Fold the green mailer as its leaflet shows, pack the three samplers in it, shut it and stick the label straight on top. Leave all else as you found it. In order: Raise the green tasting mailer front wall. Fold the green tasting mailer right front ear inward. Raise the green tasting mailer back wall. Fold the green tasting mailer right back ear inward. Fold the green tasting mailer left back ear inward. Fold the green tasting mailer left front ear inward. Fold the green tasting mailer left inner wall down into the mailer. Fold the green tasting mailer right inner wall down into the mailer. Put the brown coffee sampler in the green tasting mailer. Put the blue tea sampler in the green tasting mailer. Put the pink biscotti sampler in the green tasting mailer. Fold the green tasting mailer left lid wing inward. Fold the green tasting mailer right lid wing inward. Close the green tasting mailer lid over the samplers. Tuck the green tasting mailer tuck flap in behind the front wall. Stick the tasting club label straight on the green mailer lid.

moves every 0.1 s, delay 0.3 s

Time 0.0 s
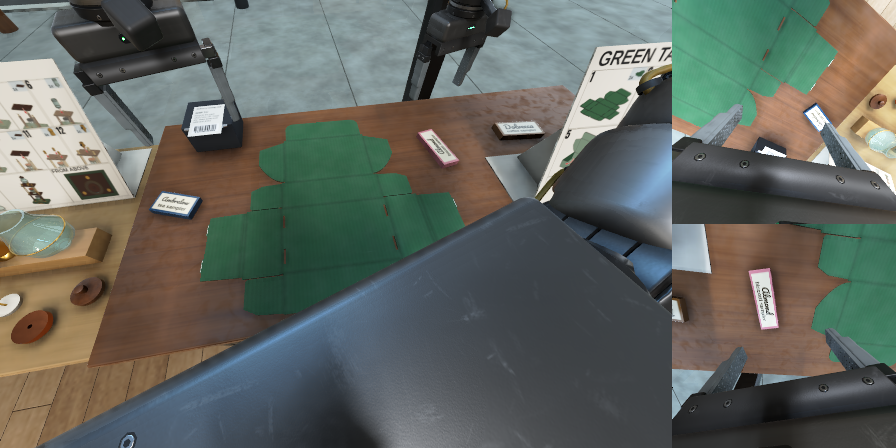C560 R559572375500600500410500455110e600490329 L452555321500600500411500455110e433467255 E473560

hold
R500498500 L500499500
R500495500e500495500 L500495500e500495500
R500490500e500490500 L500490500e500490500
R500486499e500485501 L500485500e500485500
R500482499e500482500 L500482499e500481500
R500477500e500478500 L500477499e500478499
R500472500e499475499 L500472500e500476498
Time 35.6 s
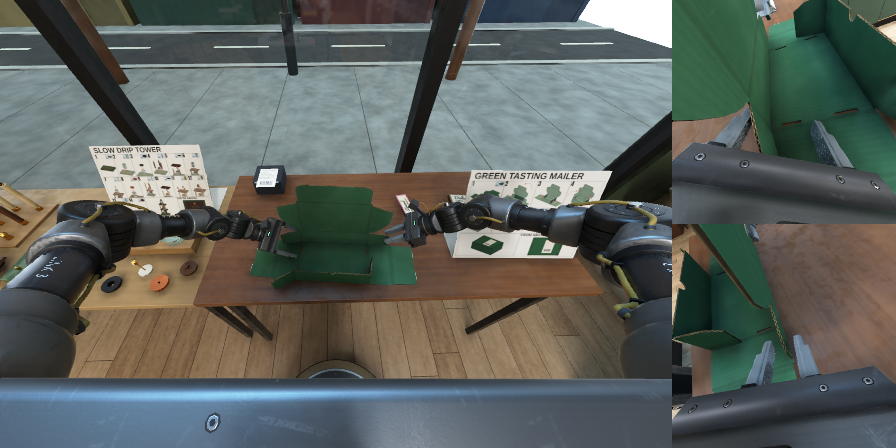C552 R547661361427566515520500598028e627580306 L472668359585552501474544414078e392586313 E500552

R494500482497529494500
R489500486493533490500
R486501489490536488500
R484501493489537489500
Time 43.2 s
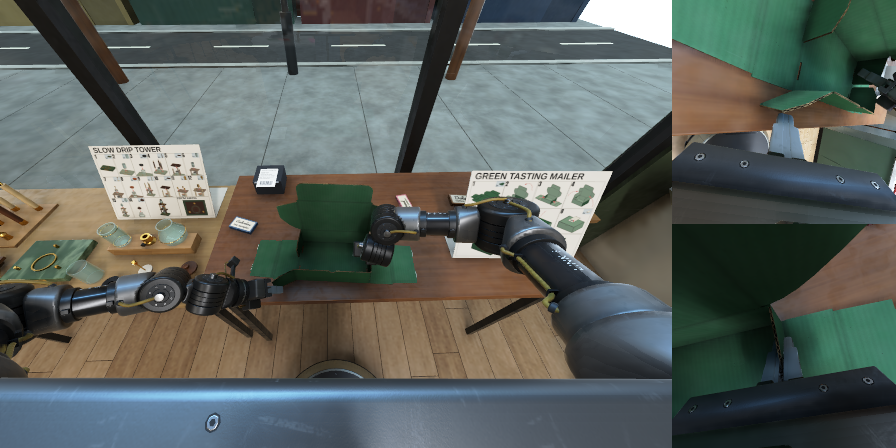C552 R531670354503585553600500494003e589592320 L461667318555576534582442496000e363596276 E500552

L516500537496502502500
L527500528494504504500
L535500519492506506500
L540500508491506507500
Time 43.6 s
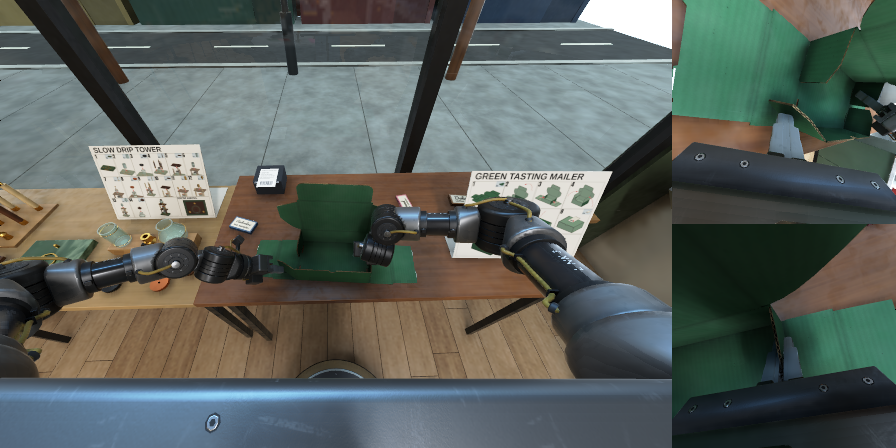C552 R532670354503585553600500493003e589592320 L461667335556577530582443496000e368593285 E500552

L541499497490506507500
L540500485490506507500e542495535
L536500478490506506500
L532500483493504504500
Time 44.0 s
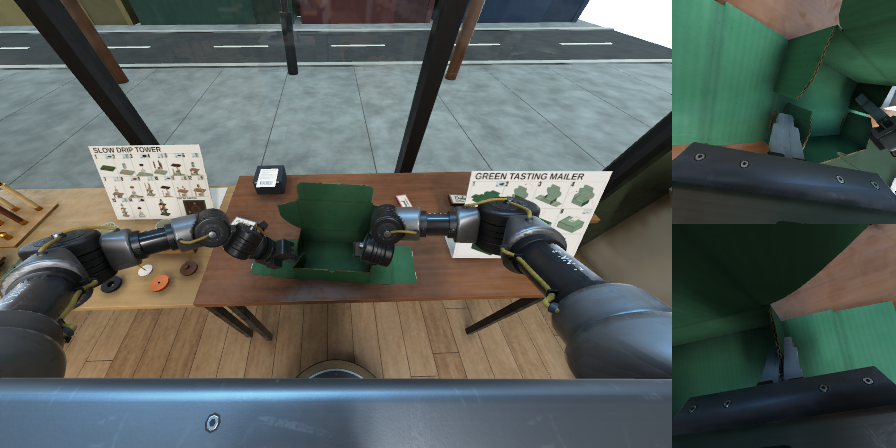C552 R532670354503585553600500493003e589592320 L475667341551584518586449496000e382594301 E500552

L527498495498501502500
L517487514504498500500
L504473527509496498500
L485464529511494497500
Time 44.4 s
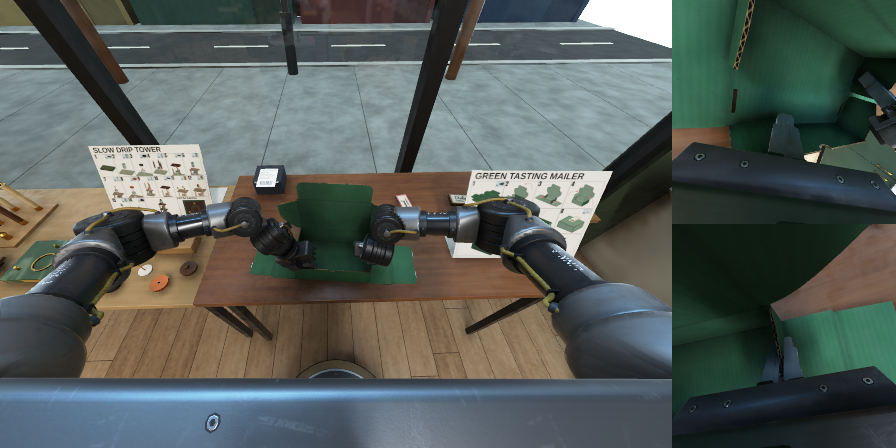C552 R532670354503585553600500493003e589592320 L488666335546589505589454496000e397592313 E500552

L468465521510494497500
L455475514507496495500
L446487511504497492500
L442498508502498491500
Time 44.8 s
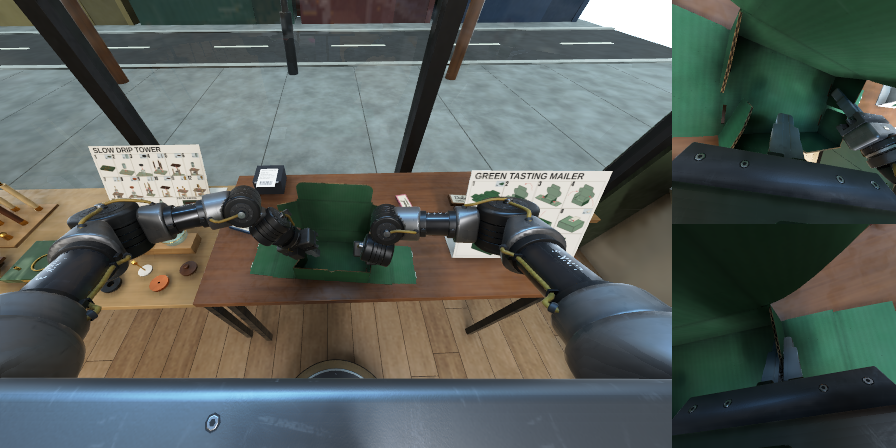C552 R531670354503585553600500493003e589592320 L487656343547586518588453496000e397589315 E500552

L440502508502498491500
L440506509502498491500
L442511509502498491500
L442514510502498491500e474495466
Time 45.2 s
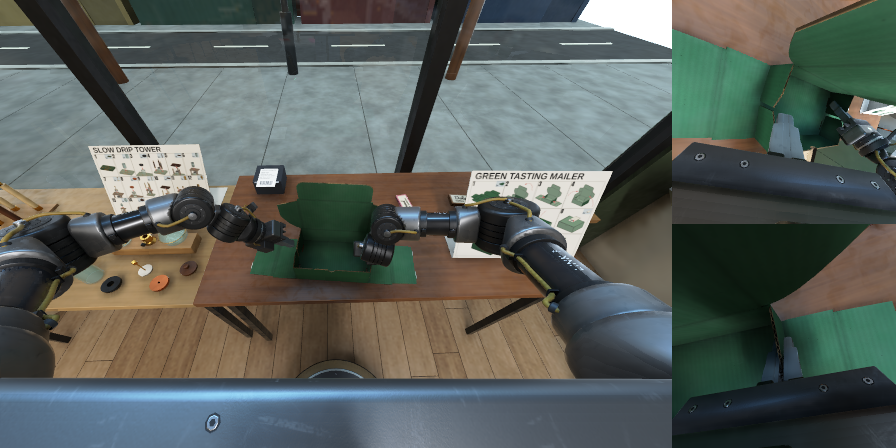C552 R532670354503585553600500493003e589592320 L469650347554581525584445496000e378585302 E500552

L444517509502499491500e481496473
R501504500501500502500 L450524508502499492500
R501503500502500504500 L459531507501499494500
R501503500502500506500 L476537504501499497500
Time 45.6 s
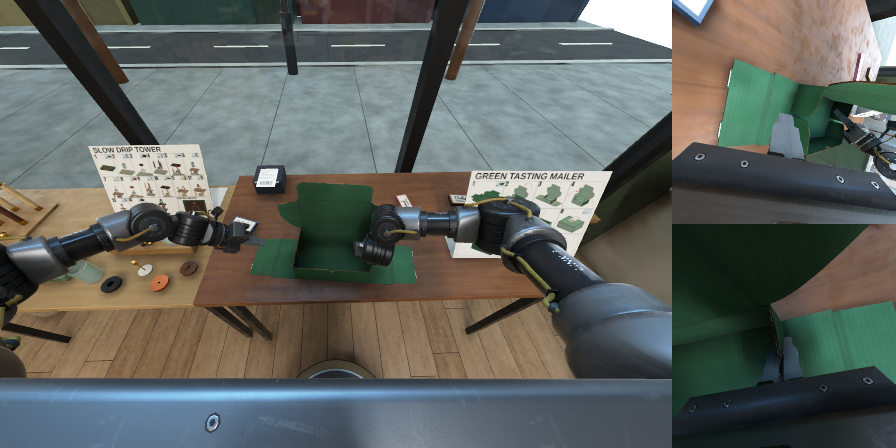C552 R532670354503585553600500493003e589592320 L442655351564572529575434497000e363583286 E500552

R501503500502500506500 L489538502
L499527499
L500511500
hold
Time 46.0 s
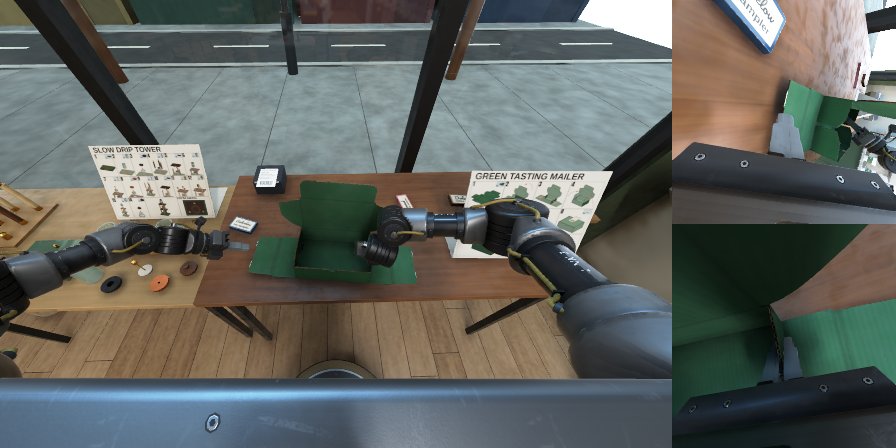C552 R532670354500585553600505494003e593591319 L428665353568566530570429496000e362586281 E500552

hold
hold
hold
hold
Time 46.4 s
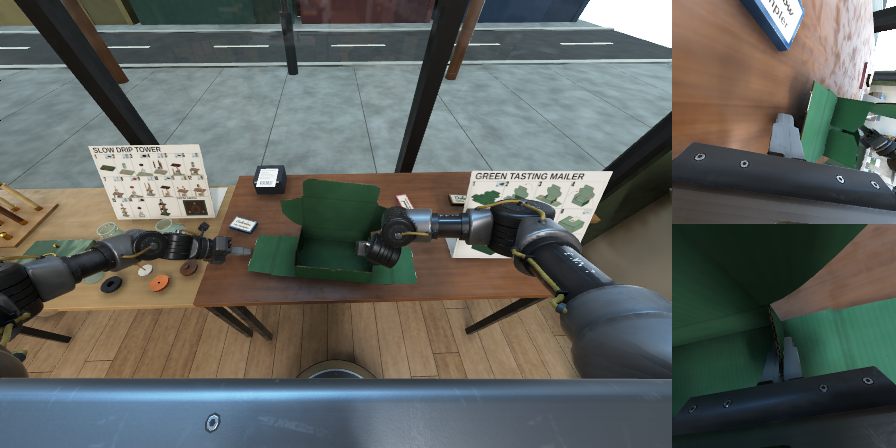C552 R532670354497584554600508494003e595591318 L428672353568566531570429496000e364590282 E500552

L501499500
hold
L500499501
hold
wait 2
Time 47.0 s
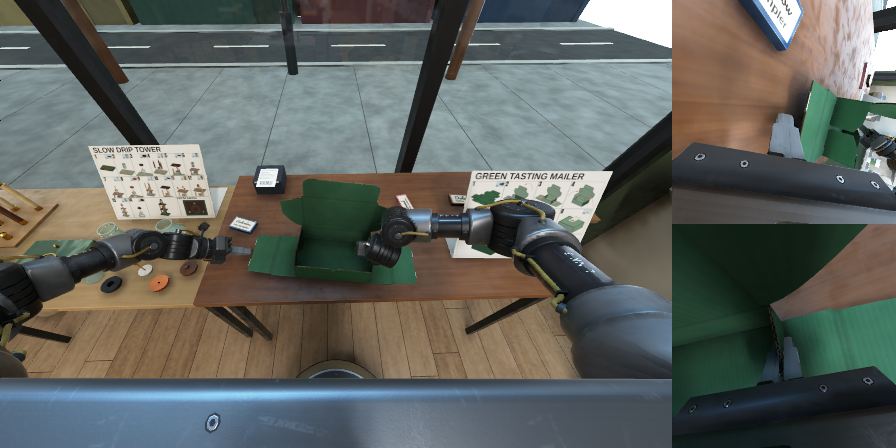C552 R532670354497584554600508494003e595591318 L428672353568566531571429496000e363590282 E500552

L516500501
L531499502500501500500
R501503500501500498500 L536490501
R500503501501500496500 L529479500500501501500
R498504500501500495500 L527472499500500503500
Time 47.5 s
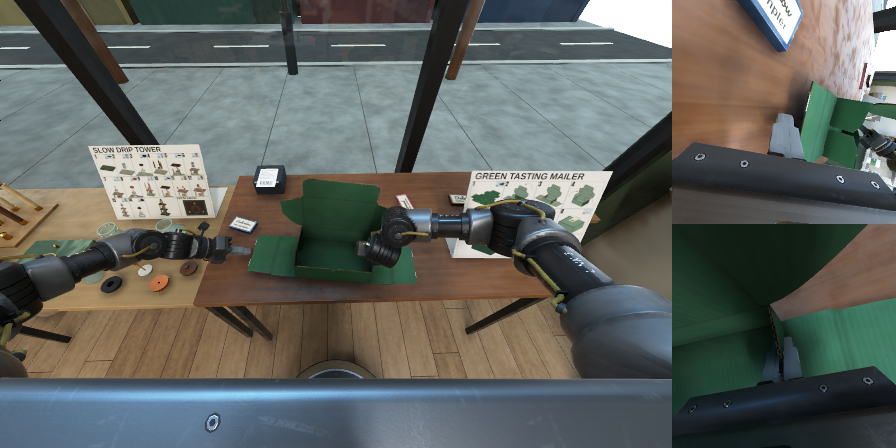C552 R532670354497584554600508494003e595591318 L429672354568566531571429496000e364590282 E500552

R496504500501499497500 L527473499500500506500
R497504500502499499500 L527473500500500509500
L529474499501501511500
L529477499501500513500
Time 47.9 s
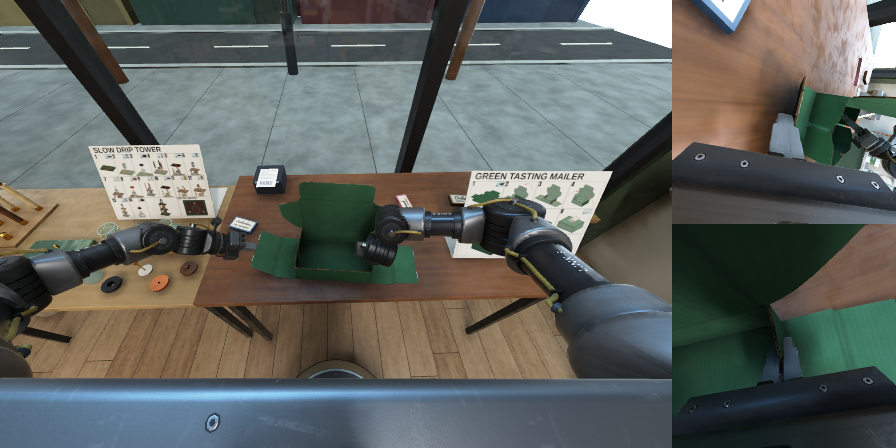C552 R533670355503585553600501493003e591592320 L442665354567568530572431496000e365589285 E500552

L529478499500500514500
L528478500500500514500e524484536
L528477500501500515500
L529478500501500514500
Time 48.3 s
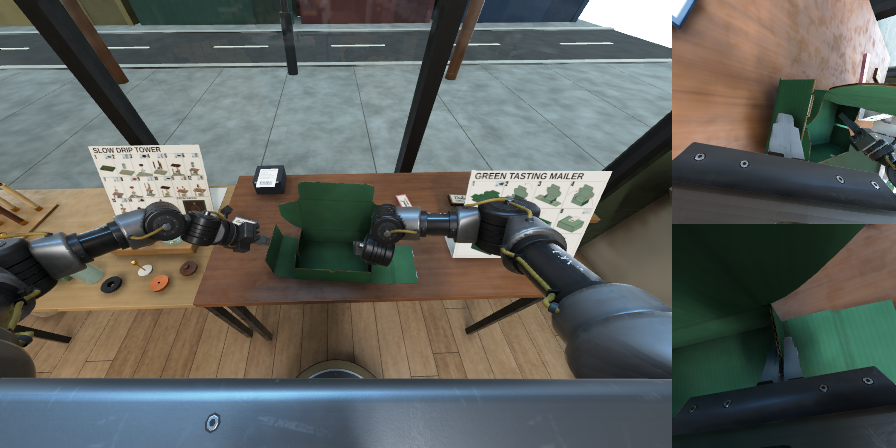C552 R532670355504585553600501492003e589592320 L452655353556577531581442495000e368585292 E500552

L529480500501500512510
L526490500500500510500
L521500500500500508528
L514506500501500508500
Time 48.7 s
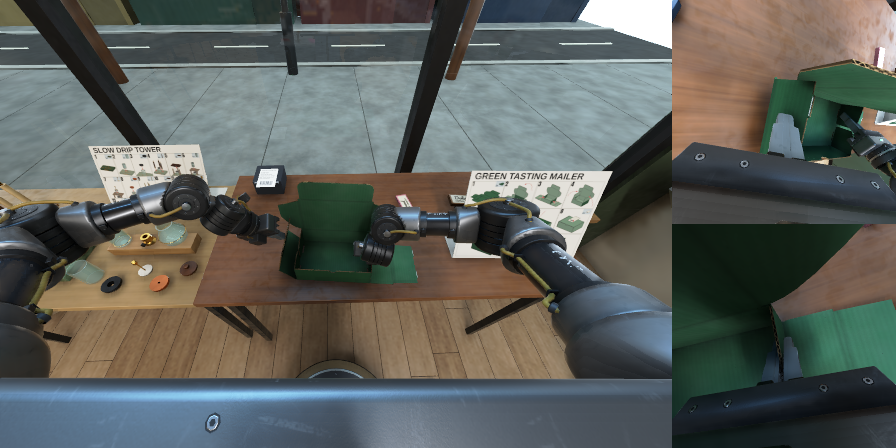C552 R532670355504584554600500493003e589592320 L463646352541586532591459494000e378579306 E500552

L509508500503500509531
L506511500503499510500
L505514500503499510526
L503516500503500511500e528496514
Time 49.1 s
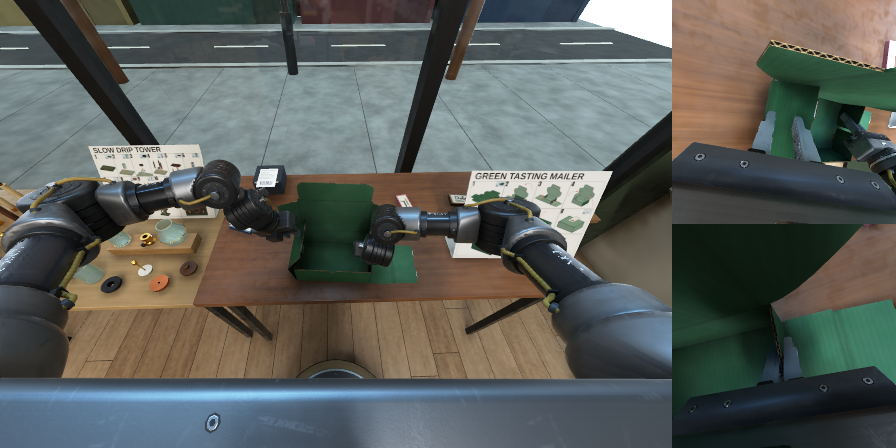C552 R532670355503584554600500493003e589592320 L472644352530590533595470494028e392576316 E500552

L500517500503500512518e530488516
L498516500504500512500e532486515
L497517500504499512500e533491513
L498519500503500508500e522502506
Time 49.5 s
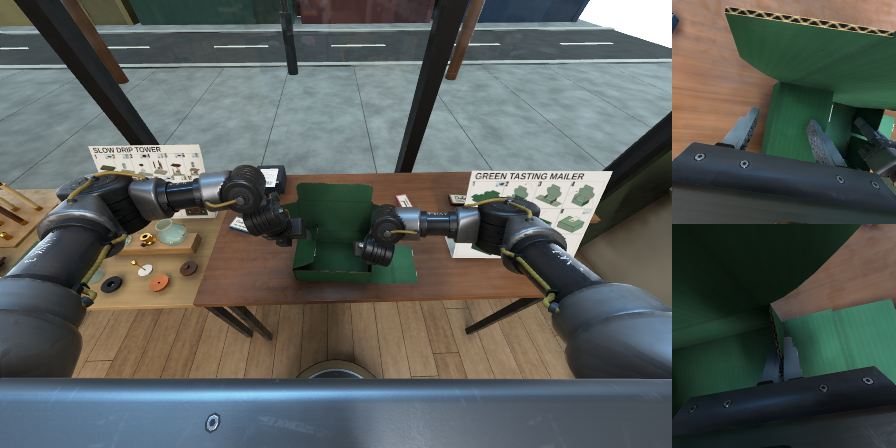C552 R532670355503584554600500493003e589592320 L474649352517591537599484494068e402576322 E500552

L499522500501500504485e510510501
L501523500
L504522500499500500466
L503520500
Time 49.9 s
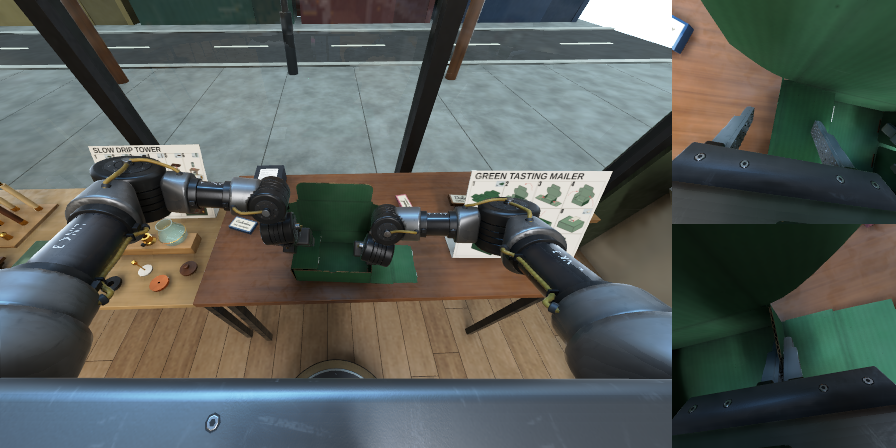C552 R531670355503584554600500493003e589592320 L473656352504591542600499494080e413573326 E500552

L500517501500500500473
R501505500 L499512501
L496509501500500500482
L496507500
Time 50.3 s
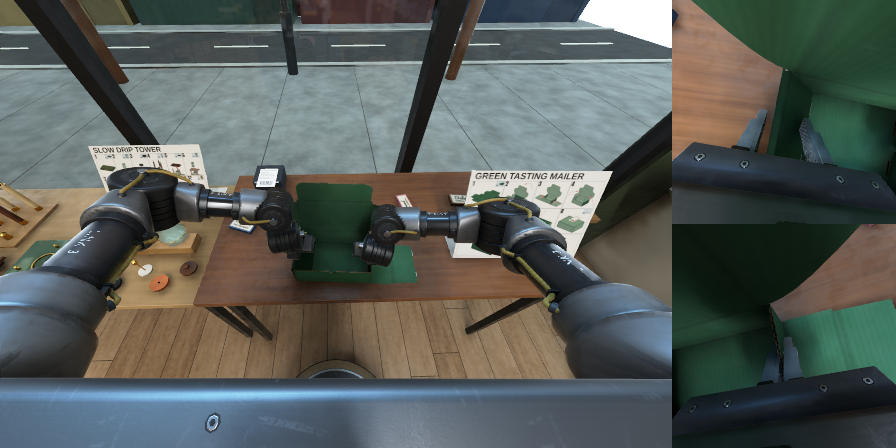C552 R531670355503584554600501494003e589592320 L475664351503591542600499494046e415578325 E500552

L494508500499501501490
L494506500499501502490
L494504501499500502490
hold
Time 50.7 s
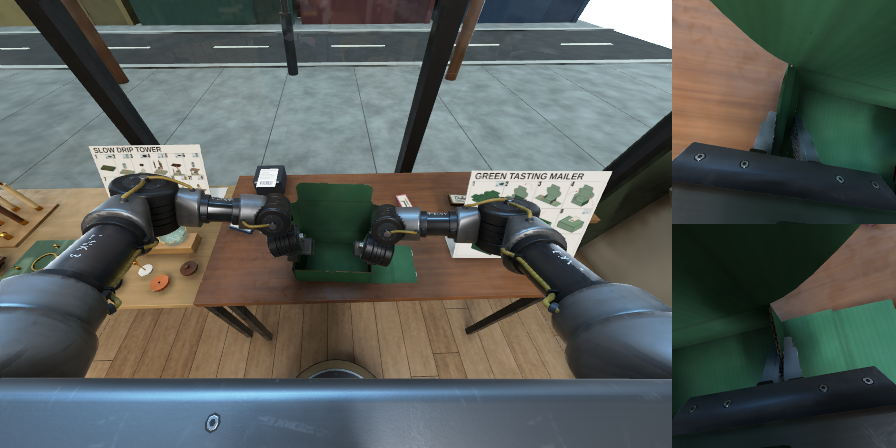C552 R531670355503584554600501494003e589592320 L474667352504590543600498494022e414580325 E500552

hold
hold
L495505501
L495508501
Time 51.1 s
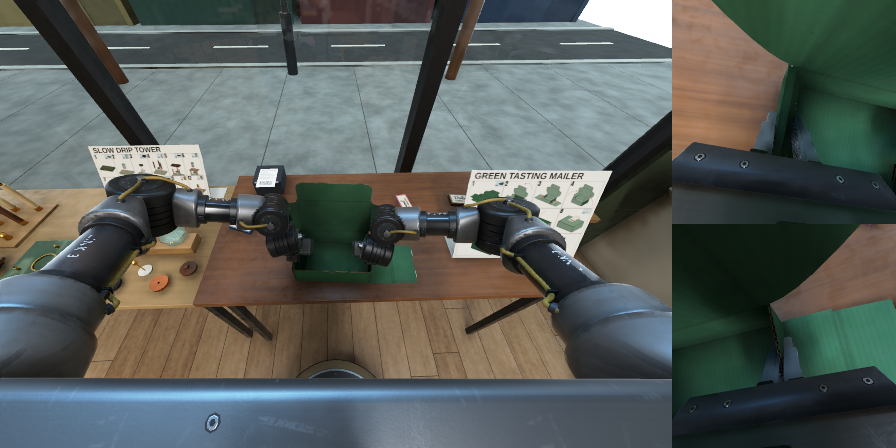C552 R531670355503584554600501494003e589592320 L474667352505590542600497494021e412580324 E500552

L495511500
hold
hold
L494505500
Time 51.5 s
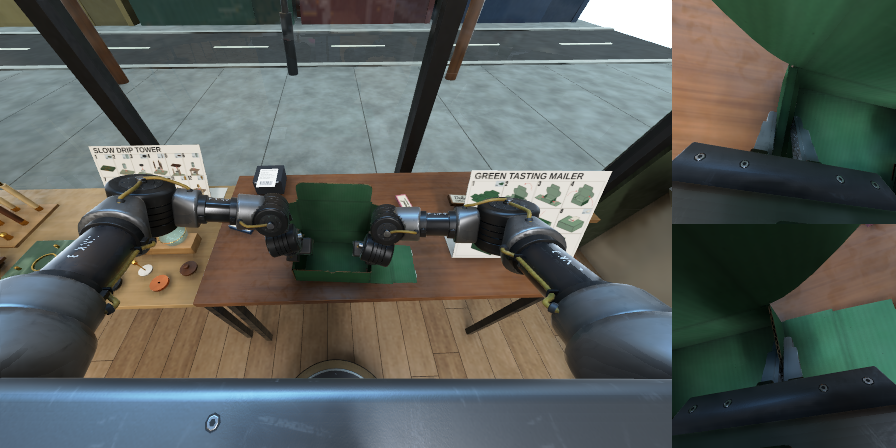C552 R531670355503584554600501494003e589592321 L474667352505590543600497494021e412580325 E500552

L494500500
L495497501
L496496501
R503505500501500499500 L498497501500501502490
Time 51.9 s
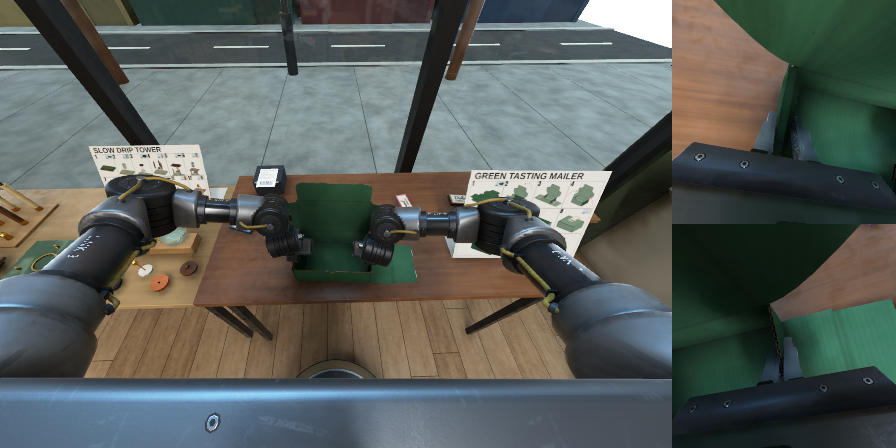C552 R531670355503584554600501494003e589592320 L474667352505590543600497494021e412580324 E500552

L498499500500501501491
L498500500500501501491
hold
hold
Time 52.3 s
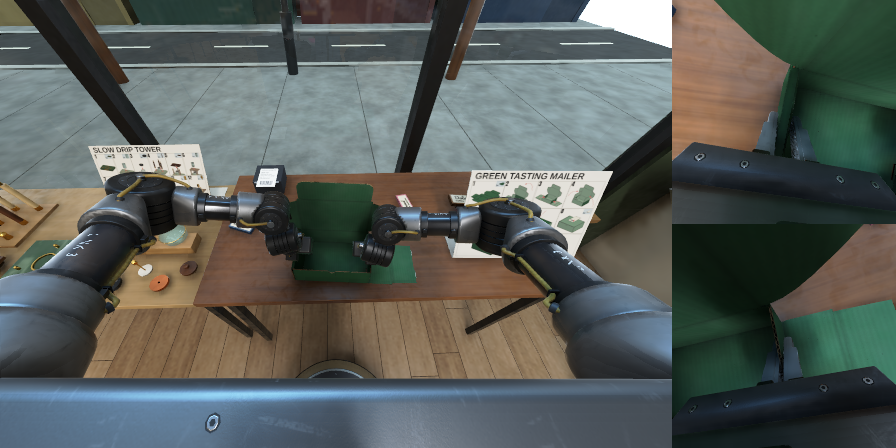C552 R531670354502584554600501494003e590592320 L473665352503591542600499494018e413579325 E500552

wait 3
L502502500500501501510
L505505500500501501516
L507509500
L507511500
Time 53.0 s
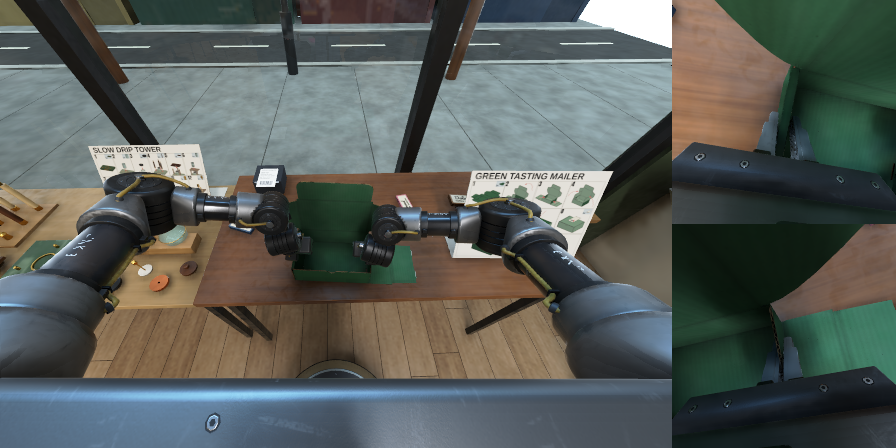C552 R531670354502584554600501494003e590592320 L473665352504591542600498494017e413579324 E500552

L504512500500500501500
L501512500
L501509500500500500497
L501505501
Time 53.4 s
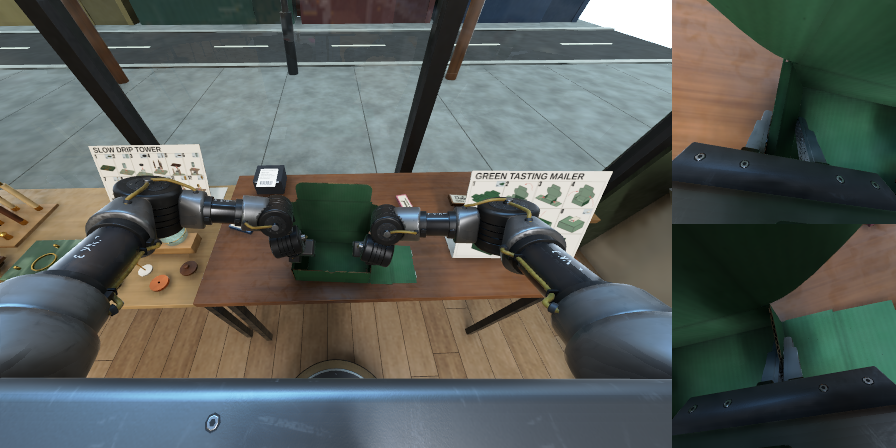C552 R531670354503584554600500494003e589592320 L475669352503591542600499494034e415581324 E500552

L501503501500500500490
L501502501500500500497
L503502501501500499505
hold
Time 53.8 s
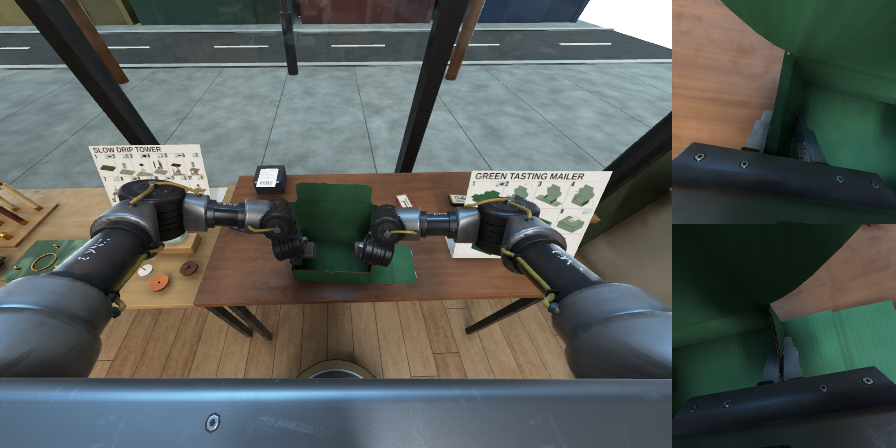C552 R531670355503584554600500494003e589592320 L475671352502591542600500494030e416583324 E500552

L502502501501500500500
hold
R502505501 L501502501
hold
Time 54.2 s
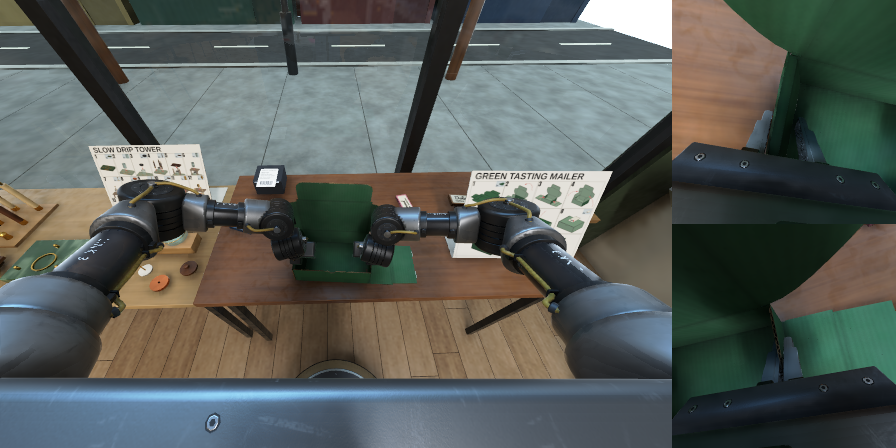C552 R531670354503584554600500494003e589592320 L475671351503591542600499494033e416583324 E500552

hold
L498499501501499500489
L496496502501499500467
L494496502
L494497502
L496499501
